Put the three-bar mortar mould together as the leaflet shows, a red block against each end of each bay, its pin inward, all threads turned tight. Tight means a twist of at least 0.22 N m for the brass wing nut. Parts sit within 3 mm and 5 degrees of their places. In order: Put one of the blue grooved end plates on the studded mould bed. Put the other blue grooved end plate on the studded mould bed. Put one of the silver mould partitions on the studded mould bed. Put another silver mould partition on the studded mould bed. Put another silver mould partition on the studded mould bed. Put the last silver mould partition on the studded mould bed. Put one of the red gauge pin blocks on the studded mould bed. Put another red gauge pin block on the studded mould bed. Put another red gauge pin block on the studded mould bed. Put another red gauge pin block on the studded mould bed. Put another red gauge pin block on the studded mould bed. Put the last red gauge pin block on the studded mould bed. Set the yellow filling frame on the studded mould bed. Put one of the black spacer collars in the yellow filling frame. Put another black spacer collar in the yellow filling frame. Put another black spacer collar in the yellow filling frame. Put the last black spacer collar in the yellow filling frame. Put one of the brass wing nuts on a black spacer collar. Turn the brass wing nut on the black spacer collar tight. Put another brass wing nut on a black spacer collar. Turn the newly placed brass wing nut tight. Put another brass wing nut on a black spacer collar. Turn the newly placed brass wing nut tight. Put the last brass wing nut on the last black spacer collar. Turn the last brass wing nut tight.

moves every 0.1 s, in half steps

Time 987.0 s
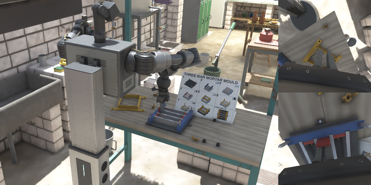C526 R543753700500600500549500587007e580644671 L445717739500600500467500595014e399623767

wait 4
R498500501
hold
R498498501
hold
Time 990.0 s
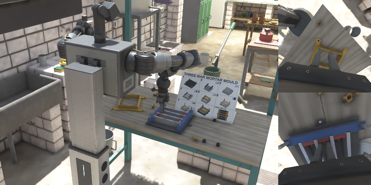C526 R543751701500600500549500587014e581645671 L450720743500600500506500600024e401626767

R475438513500532500500 L528518527500572500500
R458458520500550500500e477480529 L529518529502572499500
R451476526500562500500e470490535 L529518529502572499500
R447488527500566500500 L527520530500572500500
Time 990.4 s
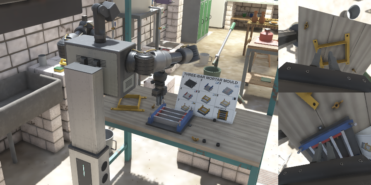C526 R535742704500600501574500568014e578639675 L456724749500600500555500584024e406626767

R449496527498566501500 L526520528500572500500
R449500527498566501500 L529518529499574498500
R449502525500566500500 L528518527501572498500
R449502525502564499500 L528520527502572499500e531500493
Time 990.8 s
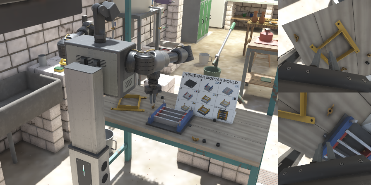C526 R526741709500600500595500532014e570643682 L461727754500600500586500550024e410628766

R447502527500566500500 L528520527502572499500e535496492
R449504527500566500500 L529518529500572500500
R449504527500566500500 L528520527500572500500
R449508525500564500500 L526522528500572500500
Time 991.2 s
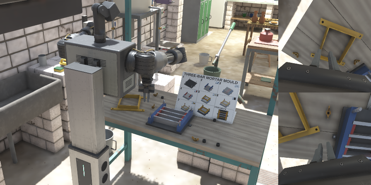C526 R514742715500600500598500479014e561647688 L468733761500600500600500494024e418628765

R449506527500564500500e452516528 L527520530499572498500
R449506527500566500500e448500531 L529520529501572498500
R449508525500566500500e448500529 L528522527502572499500e532516489
R449508527502566499500 L528522527502572499500e530522490
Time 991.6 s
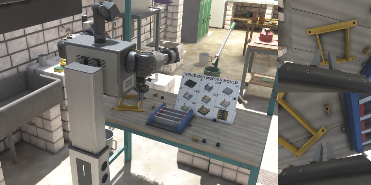C526 R503744721500600500577500437014e551649694 L474737767500600500584500445024e425630762

R449510527500566500500 L530524527500572500500e530532490
R449512527500566500500e447516519 L529524529500572500500e530528488
R449514527500564500500e446508521 L528526527500572500500e531532483
R449514525500564500500e445512517 L529526529502572499500e531538485
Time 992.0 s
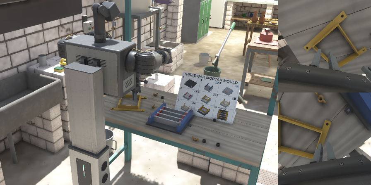C526 R494746726500600500545500410014e539652699 L479742772500600500551500414024e432636760

R449514527502566499500 L528530527502572499500e530544481
R455518523502560499500 L525532524502568499500e530544479
R462524519500550500500 L522538521500558500500e532548474
R473520514500534500500 L516532514500540500500
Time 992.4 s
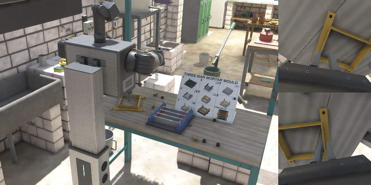C526 R484749731500600500502500400014e528657701 L484748778500600500503500400024e439646755

R487510506500516500500 L508516506500520500500
hold
hold
hold
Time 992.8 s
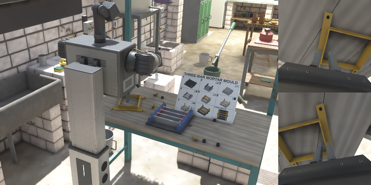C526 R481751732500600500490500400014e526658701 L486751779500600500490500401024e441648754

L500500500
R501508502500500500510 L500510500
R501524502 L498524501e502528493
R500538500 L498538501e504542486
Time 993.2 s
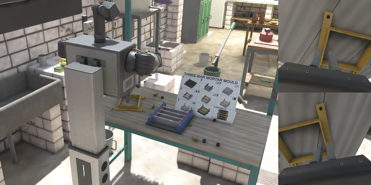C526 R481754733500600500490500400021e526660700 L486754779500600500490500400024e441650753

R502546499 L500548500
R502548499 L500548500
R499544498 L501544498
R500530500 L500530500
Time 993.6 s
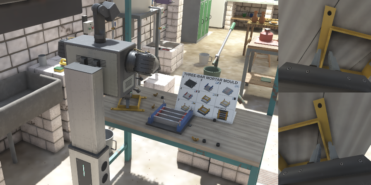C526 R481763733500600500490500400024e523666699 L486763779500600500490500400024e444659749

R499514498
hold
hold
hold
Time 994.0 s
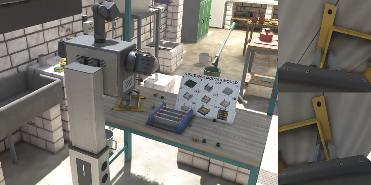C526 R481765732500600500490500400024e522667698 L486765779500600500490500400024e445661747

R500500500500500500476 L500500500500500500476
hold
hold
hold
hold
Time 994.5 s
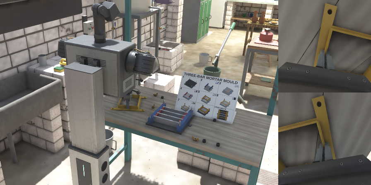C526 R481765732500600500490500400004e522667698 L486765779500600500490500400003e445661747

hold
R500490500 L500490500
R500476500 L500476500
R500454500 L500452500
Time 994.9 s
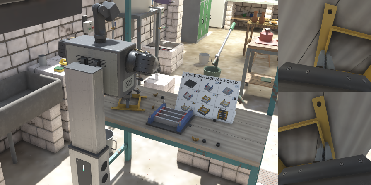C526 R481763733500600500490500400004e523666699 L486763780500600500490500400003e444659749

R499434498 L499432498
R510422493500494500500 L500420494500494500500
R533426485500482500500 L504426486500482500500
R554444479500472500500 L508444477500472500500
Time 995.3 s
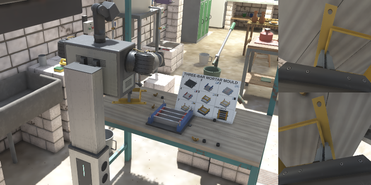C526 R484750731500600500496500400004e530658700 L486750779500600500496500400003e439648754

R568462475500466500500e572448490 L513462472500466500500
R572472476500464500500e566444490 L514472467500464500500
R573474478500464500500e566452484 L513474465499464498500
R571474478500464500500e566464477 L512476461499464498500
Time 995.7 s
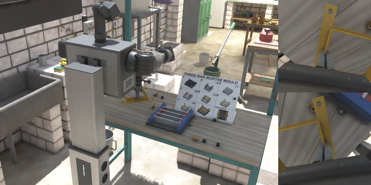C526 R501744726501600500525500403004e544648697 L489744772499600500526500403003e438646756

R569476481500464500500e560468477 L512476461499464498500
R568480483501464502500e561470473 L513478459500464500500
R569480485501464502500e560480469 L515480458500464500500
R563482487500466500500 L515482458499466498500
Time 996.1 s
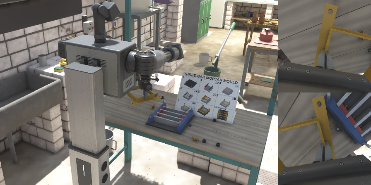C526 R516740723500600500550500414004e557643692 L492740764499600500551500414003e438646756

R552484492500472500500 L513484463501472498500
R534486495500482500500 L507486473501480498500
R513490496499492502500
hold
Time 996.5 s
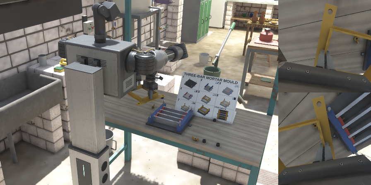C526 R522739722500600500561500420004e563640688 L493739760499600500561500421003e438646755

L499496498
hold
B500500499
B500500490
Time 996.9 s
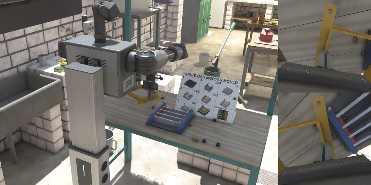C526 R522739722500600500560500420004e563640688 L493739760499600499561500420003e438646755

R498494499 B500500475
R501494498 L503494497 B500500457
R505496495501502502500 L507494494 B500500445
L509494493 B500500437
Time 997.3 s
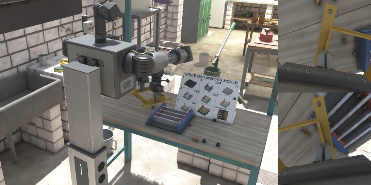C526 R534739710500600500549500413004e569640674 L511739752499600500549500413003e453646755

B500500435
B500500440
R494492500 B500500450
B500500466
